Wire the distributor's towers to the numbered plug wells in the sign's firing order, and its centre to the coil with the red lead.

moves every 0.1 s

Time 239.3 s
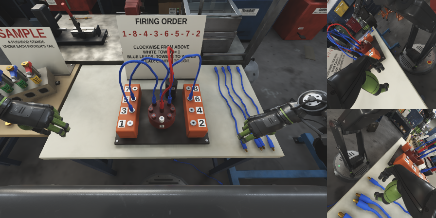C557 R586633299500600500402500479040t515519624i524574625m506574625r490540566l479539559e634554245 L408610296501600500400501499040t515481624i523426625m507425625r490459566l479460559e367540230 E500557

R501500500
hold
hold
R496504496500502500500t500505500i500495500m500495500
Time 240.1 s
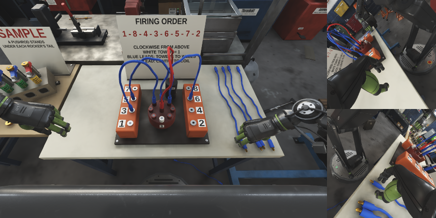C557 R583638296500600500401500486028t515525624i524567626m506568625r490540566l479539559e634554244 L408610296501600500400501499040t515481624i523426625m507425625r490459566l479460559e367540230 E500557

R498506497500501500500t500504500i500494500m500495500
R499503499500501500500t500504500i500494500m500495500
Rt500504500i500494500m500495500
Rt500504500i500494500m500495500
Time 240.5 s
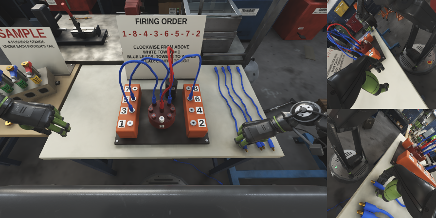C557 R583640296500600500401500487017t515529624i524560626m506561625r490540566l479539559e634554244 L408610296501600500400501499040t515481624i523426625m507425625r490459566l479460559e367540230 E500557

Rt500504500i500494500m500495500
Rt500504500i500500499m500495500
Rt500499500m500495500
Rt500502499i499497499m500499499
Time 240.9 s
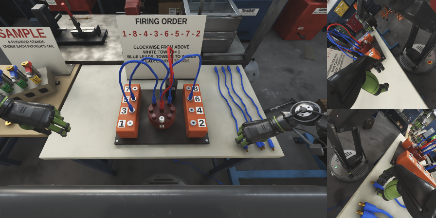C557 R583639296500600500401500487013t515530625i524559625m506557626r490540566l479539559e634554244 L408610296501600500400501499040t515481624i523426625m507425625r490459566l479460559e367540230 E500557

Rt500507498i499494499m500498498r500500499l500500499
Rt501512497i499492499m500497498r500500497l500500497
Rt501514496i499493498m500495497
R500499499t501512497r500500497
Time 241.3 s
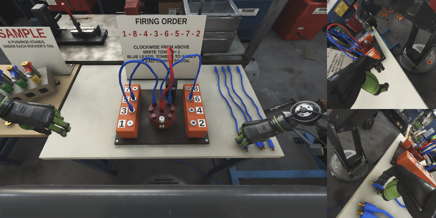C557 R583639296500600500401500487010t515532624i524556626m507557625r490540563l479539557e634554244 L408610296501600500400501499040t515481624i523426625m507425625r490459566l479460559e367540230 E500557

R500499495500501500500i498493498m499494498r500500497l501501498
R500498490500502500500m499495498l501501498
R500498480500503500500r500500497l501501498
R501498473500505500500r500500497l500500498
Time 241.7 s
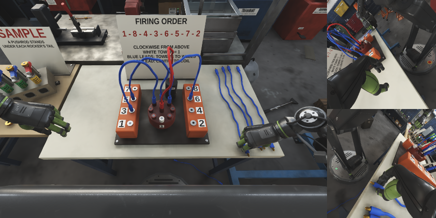C557 R583639290500600499400500490009t515532624i523556626m506557625r490540560l479540555e635552240 L408610296500600500400500499040t515481624i523426625m507425625r490459566l479460559e367540230 E500557

R501498470500506500500
R500499470500506500500i499493497r500501497l500500498
R500499477500504500500
R500499486500502500500
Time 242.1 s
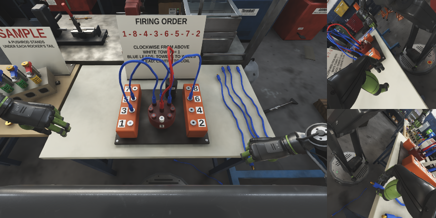C557 R583639279500600500400500498009t514532624i523556625m506557625r490541557l479540552e634545232 L408610296501600500400501499040t515481624i523426625m507425625r490459566l479460559e367540231 E500557

R500499494t502512496r499501499l500501499
hold
hold
Rr500502499l500501499
hold
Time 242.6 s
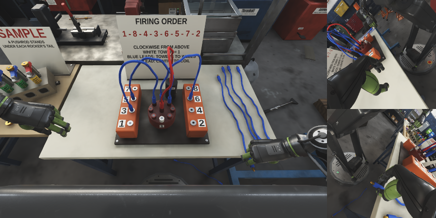C557 R583638278500600500400500498009t515532624i523556625m506557625r490542556l478542551e634544230 L408610296501600500400501499040t515481624i523426625m507425625r490459566l479460559e367540230 E500557

R500500500500501500500
hold
hold
R501500500t502509498i499495498m500497499
R501501500499499500500t501503499i500498499m500499499
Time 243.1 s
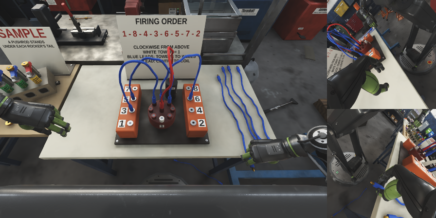C557 R583639278500600500400500499009t515532624i523556625m506557625r490543556l478542551e634544230 L408610296501600500400501499040t515481624i523426625m507425625r490459566l479460559e367540230 E500557

R501502500498498500500t500499500i500501500m500501500
R501503500498498500500t500497500i500503500m500503500
R501504500498498500500t500495500i500505500m500505500
R501504500498498500500t500491500i500513500m500511500r500498504l500498504
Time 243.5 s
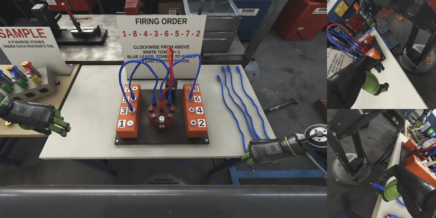C557 R584640278500600497400500496015t514529624i524559625m506560625r490543556l478542551e634545232 L408610296501600500400501499040t515481624i523426625m507425625r490459566l479460559e367540230 E500557

Rt500495500i500511500r500499504l500499503
Rt500498500r500498507l501498506
Rl500500503
Rr500500504l500500503
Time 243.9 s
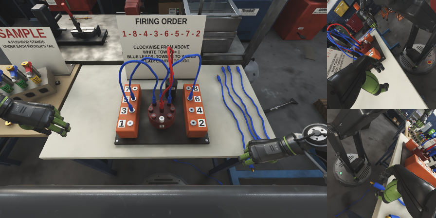C557 R584641278500600496400500495030t514524624i524569625m506569625r490541562l478540556e634546233 L408610296500600500400500499040t515481624i523426625m507425625r490459566l479460559e367540230 E500557

Rr500500502l500500502
Rr500500502
hold
Rr500500502l501500501
Rt500505500i500495500m500495500l501499501
R501500500500498500500
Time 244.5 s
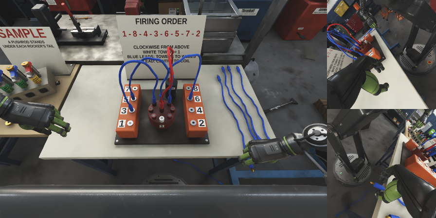C557 R584641278500600496400500495029t515525624i524569625m506569625r490541566l479540559e634546233 L408610296501600500400501499040t515481624i523426625m507425625r490459566l479460559e367540230 E500557

R502501500499497500500i500495500l500499501
Rt500504500i500495500m500495500
Rt500504500i500495500m500495500
Ri500495500
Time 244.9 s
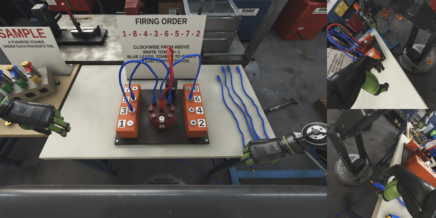C557 R584641278500600495400500493018t515530624i524563625m506563625r490541566l479539560e634547234 L408610296501600500400501499040t515481624i523426625m507425625r490459566l479460559e367540230 E500557

Rt500504500i500495500m500495500
Rt500504500i500495500m500495500
Rt500499500m501500500
Rt501505499i499498499m500499499r500500499l500500499
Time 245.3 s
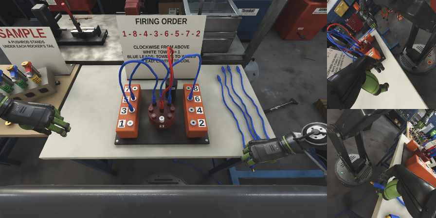C557 R584641278500600495400500493012t515531625i524558626m506559626r490541566l479539560e634547234 L408610296501600500400501499040t515481624i523426625m507425625r490459566l479460559e367540230 E500557

Rt501512496i499496498m500496497r500500497l501500498
Rt502517495i499495498m499494497l501500497
Rt502515495r500500497
Ri499492497m500493497r500500497l501501497
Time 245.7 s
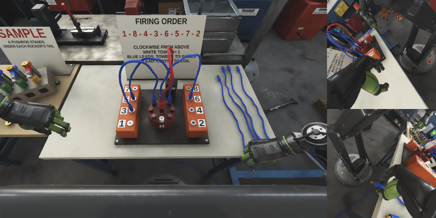C557 R584641278500600495400500493010t515533624i524558626m506559625r490541563l479539557e634547234 L408610296501600500400501499040t515481624i523426625m507425625r490459566l479460559e367540230 E500557

Rr500500497
R499498500t502518494i498490496m500491496r500500497l500500498
R491491500501499501500t504532485i496483493m499484492r500500497l500500498
R481483500502498502500t507544474i495477489m498478487l500500498
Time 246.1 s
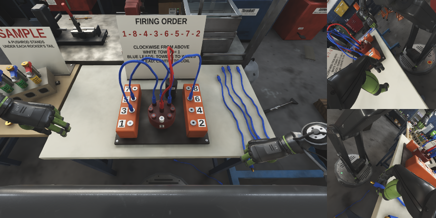C557 R583640278500600495400499492009t515534624i524557625m507558625r490540560l479539554e634546233 L408610296500600500400500499040t515481624i523426625m507425625r490459566l479460559e367540230 E500557

R473481501506497506500t507545473r500501497l500501498
R468483502509495510500i496476488m497478487
R466485504511494511500l500501499
R466487506512494512500r499501499l500501499
